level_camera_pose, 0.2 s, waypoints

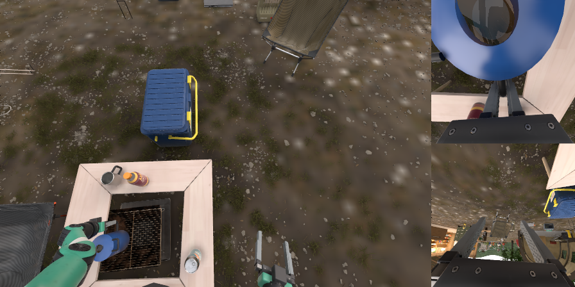R 191 628 -110, 26 66 70, -94 0 35, 80. L -532 911 -81, -2 100 9, -98 0 -19, 12. Base. Camera 1398, 0 93 36, 100 0 0
R548657223526566570406500535080 L367728230498600509402500481012 B500500500

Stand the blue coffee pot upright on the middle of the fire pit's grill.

L368728230498600507402500481006 B492515516
